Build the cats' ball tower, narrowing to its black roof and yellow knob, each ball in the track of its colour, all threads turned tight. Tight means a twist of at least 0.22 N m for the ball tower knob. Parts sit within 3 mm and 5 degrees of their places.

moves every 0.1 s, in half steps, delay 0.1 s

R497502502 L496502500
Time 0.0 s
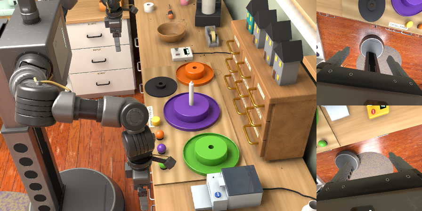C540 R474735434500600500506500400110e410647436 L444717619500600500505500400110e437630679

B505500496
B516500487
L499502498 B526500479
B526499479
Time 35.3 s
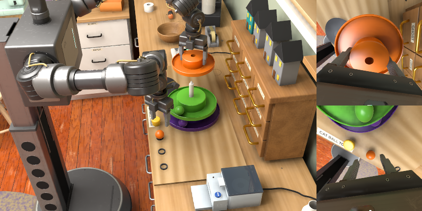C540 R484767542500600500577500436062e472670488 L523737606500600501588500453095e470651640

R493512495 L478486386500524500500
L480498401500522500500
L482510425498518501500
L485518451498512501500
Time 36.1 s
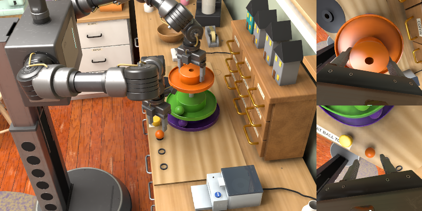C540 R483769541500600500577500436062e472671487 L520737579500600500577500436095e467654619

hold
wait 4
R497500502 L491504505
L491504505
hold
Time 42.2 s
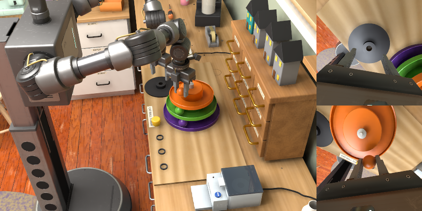C540 R509748565500600500576500435037e473659516 L486770628500600500577500436075e469665676

hold
hold
hold
hold
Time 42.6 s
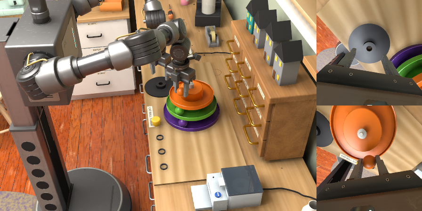C540 R509748565500600500576500435037e473659516 L486770628500600500577500436075e469665677

hold
R494502497 L496500498
hold
hold
hold
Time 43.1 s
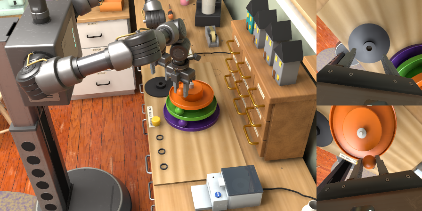C540 R508748565500600500576500435037e473659515 L486769627500600500577500436075e469665676

R495510499 L496510498
R495520499 L495522499
R495532499 L495538499
R497536499 L497550499
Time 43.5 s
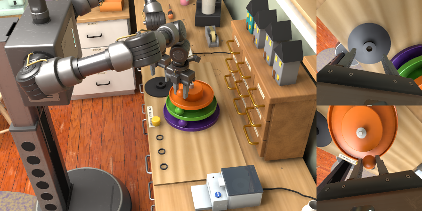C540 R508751565500600500576500435037e473662516 L486773627500600500577500436075e470668676

R497538499 L499554498
R497534499 L497548499
R495522499 L496534498
R495514499500500500513 L495522499500500500466
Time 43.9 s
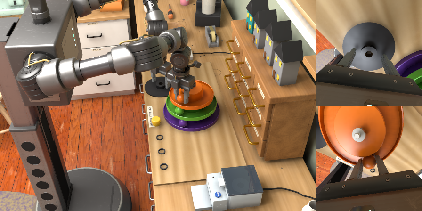C540 R509758566500600500576500435037e475666516 L486783627500600500577500436075e471675675

hold
R495504499
L497502499
hold
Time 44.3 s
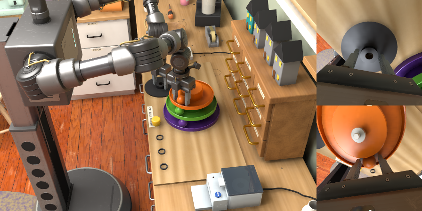C540 R509758566500600500576500436050e475667516 L486784627500600500577500436048e471676674

hold
R495500496
R496492498
R495480499
R495462499e495480515
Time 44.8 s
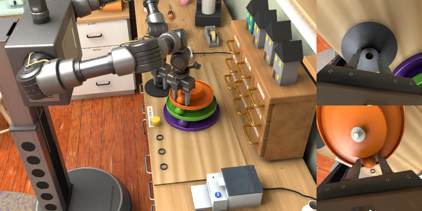C540 R509757565500600500576500435050e474665516 L486784627500600500577500436047e471676674

R492450498500500500512e492470509 L497500499
R485450495 L497492499
R472462491 L498478497
R447484484 L501452490
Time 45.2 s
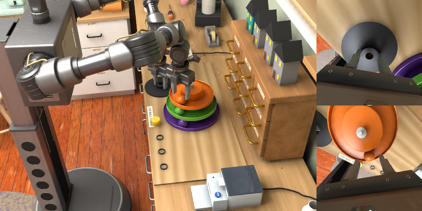C540 R507748565500600500576500436062e472658514 L486783627500600500577500436047e471675675

R424508477 L504426484
R407536471 L511400471
R399556469e507536461 L518386459
R401572469e510546469 L526384446
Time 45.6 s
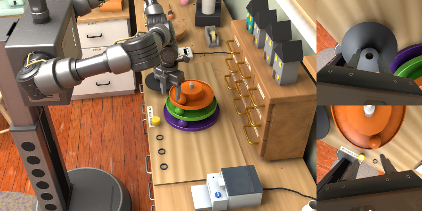C540 R493750561501600500576500435062e473661504 L488767624500600500577500436047e469662673

R412576472 L532390435
R431570480 L539402424
R450560485 L546412416
R470542492 L549430409
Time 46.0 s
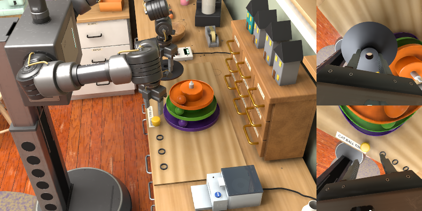C540 R477764556500600500576500436062e474670501 L496745610500600500577500436047e468650659

R484526496 L550446404
R493512500 L541472416
L534490432
L520504458
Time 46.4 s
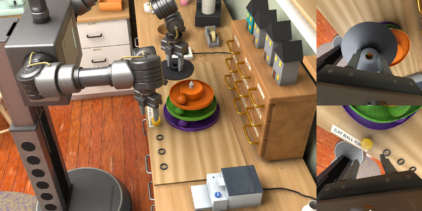C540 R475769555500600500576500435062e475673501 L506736593500600500577501436047e469647640

L509508479
L500508493
hold
hold
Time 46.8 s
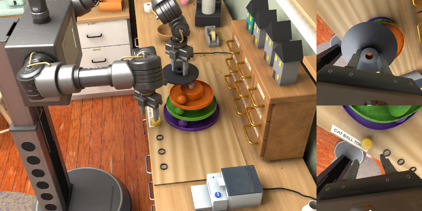C540 R475769556500600500576500436062e475673501 L508737588500600500577500436047e469649637

hold
hold
hold
hold
L495502503
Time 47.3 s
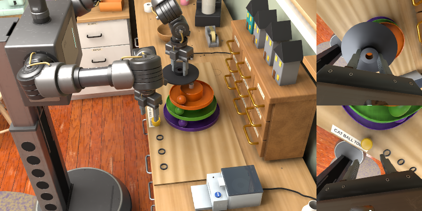C540 R475769556500600500576500435062e475673501 L508737588500600500577500436047e469649637

hold
L494502501
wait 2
L500502496
L507502489
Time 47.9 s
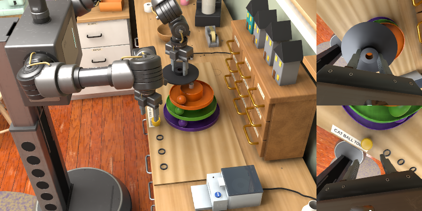C540 R475769556500600500576500435062e475673501 L508737588500600500577500436047e469649637

L519504477
L530504469
R497502499 L534508467
L532512468
